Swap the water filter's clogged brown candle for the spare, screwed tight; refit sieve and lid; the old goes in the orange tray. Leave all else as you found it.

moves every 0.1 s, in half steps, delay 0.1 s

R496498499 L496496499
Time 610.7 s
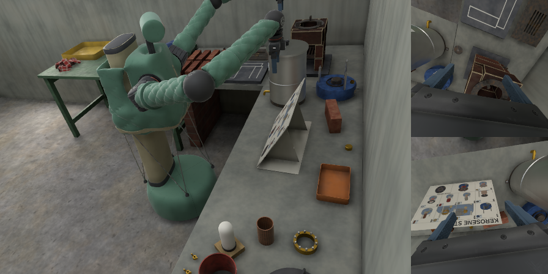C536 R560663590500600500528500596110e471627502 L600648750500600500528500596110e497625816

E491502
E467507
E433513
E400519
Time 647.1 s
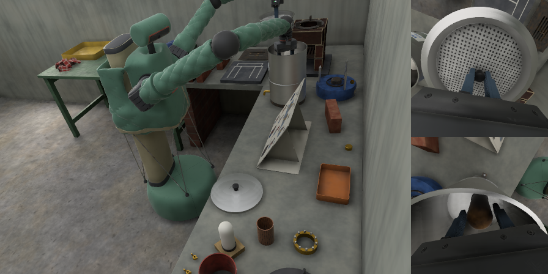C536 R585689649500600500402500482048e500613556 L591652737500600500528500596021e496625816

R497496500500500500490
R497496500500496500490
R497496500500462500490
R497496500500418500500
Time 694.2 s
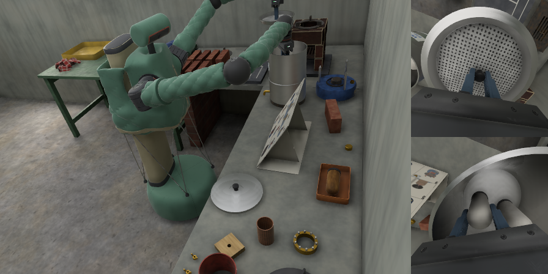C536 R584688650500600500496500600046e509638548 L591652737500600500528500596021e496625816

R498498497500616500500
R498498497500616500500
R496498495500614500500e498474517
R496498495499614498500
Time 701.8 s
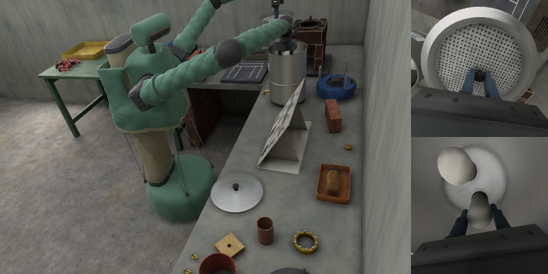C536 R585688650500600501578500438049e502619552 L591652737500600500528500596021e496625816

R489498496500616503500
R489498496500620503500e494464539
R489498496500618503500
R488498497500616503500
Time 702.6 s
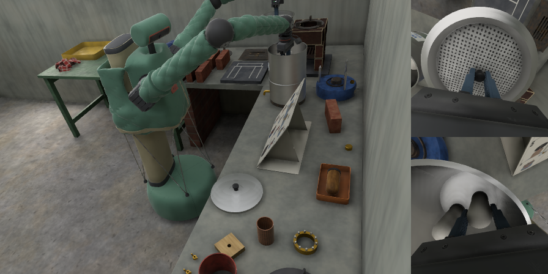C536 R585689649501600500430501429049e495600564 L591652737500600500528500596021e496625816

R490498500501614502500e491468559
R490498500501616502500
R493498500500616503500
R493496500498588501500
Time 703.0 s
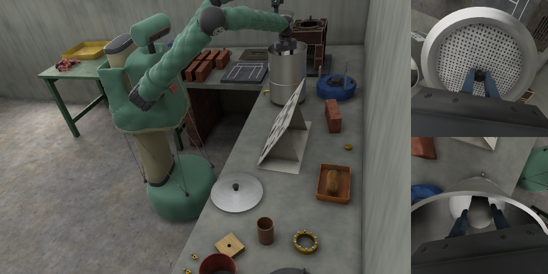C536 R585689649501600501401501516049e488588577 L591652737500600500528500596021e496625816

R493496500498542501500
hold
hold
R496496498500500500500
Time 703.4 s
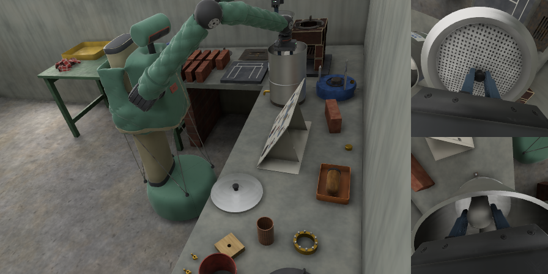C536 R585689649501600500410500543049e487586579 L591652737500600500528500596021e496625816

hold
hold
hold
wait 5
R496496498500500500510
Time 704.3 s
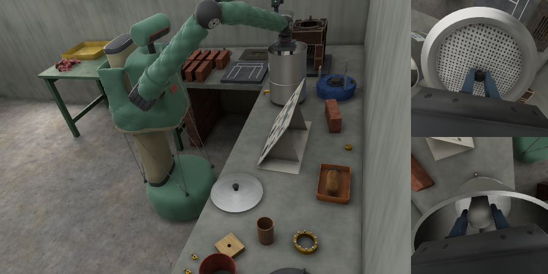C536 R585689649501600500410500543049e487586579 L591652737500600500528500596021e496625816

hold
hold
hold
R499498498500488500500
R497498500498446501500
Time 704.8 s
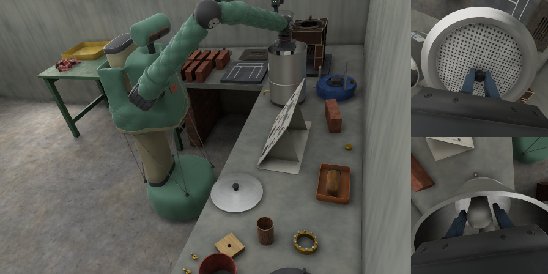C536 R584688649501600500410500543059e487586579 L591652737500600500528500596021e496625816

R496498501498406501500
R497498500500388500500
R496498498500386500500
R496496498500388500500
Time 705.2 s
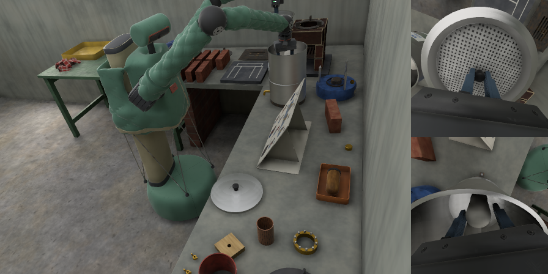C536 R584689650500600500401500487059e491593571 L591652737500600500528500596021e496625816

R497496500500384500500e536560468
R497496500500386500500
R497496500500382500500
R497498500500384500500
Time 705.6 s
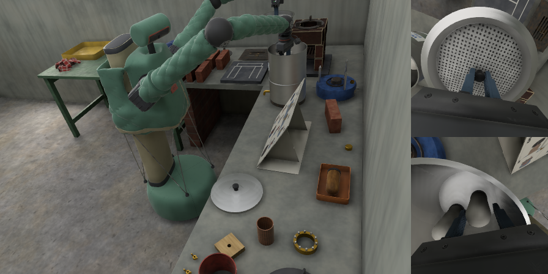C536 R584688650500600500452500412059e497605560 L591652737500600500528500596021e496625816

R499498498500386500500e530558483
R496496498500384500500
R494496499500384500500
R496498498501384502500e526556491
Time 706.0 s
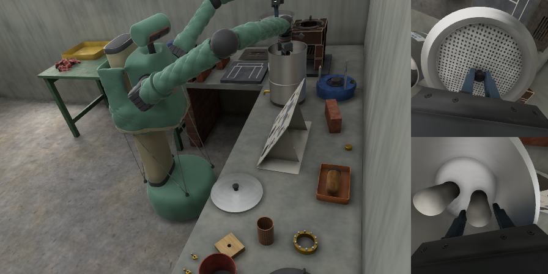C536 R584688650500600500533500406059e501615554 L591652737500600500528500596021e496625816

R499498498501386502500
R499496498500384500500
R497496500502384499500e522548496
R497496500502386499500
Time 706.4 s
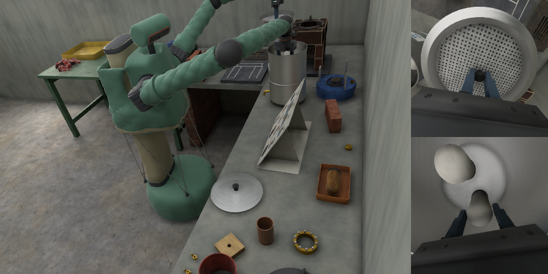C536 R584688649500600500588500452059e503622552 L591652737500600500528500596021e496625816

R496496498500398500500
R496498498500442500500
R497498500500480500500
hold
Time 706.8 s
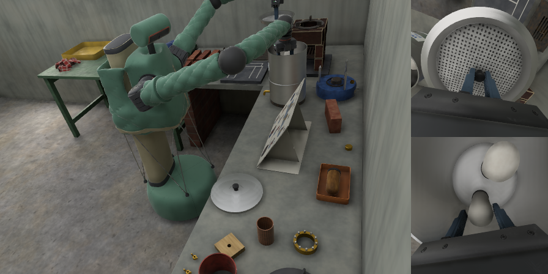C536 R584688649500600500599500517059e505628549 L591652737500600500528500596021e496625816

R497496500500500500460
R498496497500500500460
R498496497500500500460
R493496498500500500490
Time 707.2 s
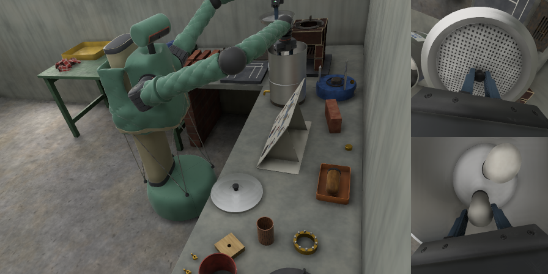C536 R585688650500600500598500518048e506628550 L591652737500600500528500596021e496625816

R493496498500514500490
R493496498500552500490
R493496498500588500500e500480520
R493496498500602500500
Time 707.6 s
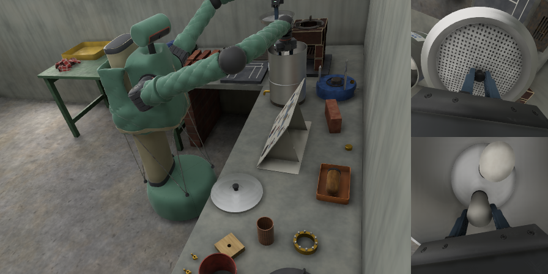C536 R585688650500600500600500503048e505627550 L591652737500600500528500596021e496625816

R493496498500606500500
R493498498500608500500e498472527
R493498498498606501500
R493498498498606501500
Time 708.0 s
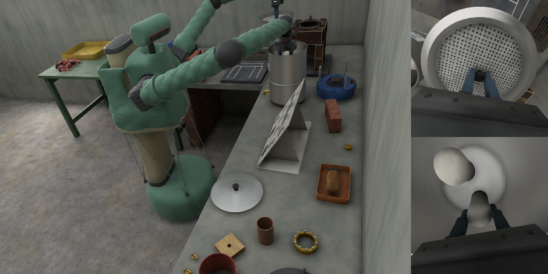C536 R585688650501600501568500427048e502617553 L591652737500600500528500596021e496625816

R493498498498606501500e497472532
R493496498500606503500
R492496496501606502500
R492496496501608502500e494468539
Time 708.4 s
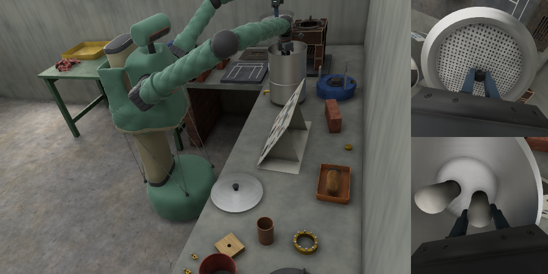C536 R585688650501600500499500400048e499609557 L591652737500600500528500596021e496625816

R493496498501606502500
R493496498501594502500
R493496498501580502500
R493496498501570502500
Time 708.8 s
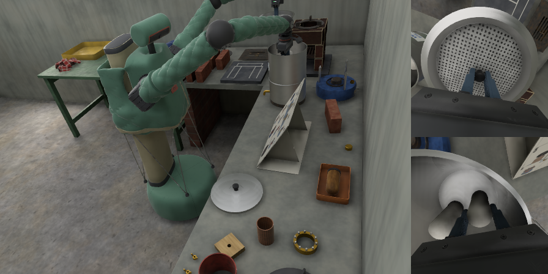C536 R585688650500600500440500420048e496603562 L591652737500600500528500596021e496625816

R493496498500560500500
R493496498500550500500
R493496498500544500500
R493496498500540500500
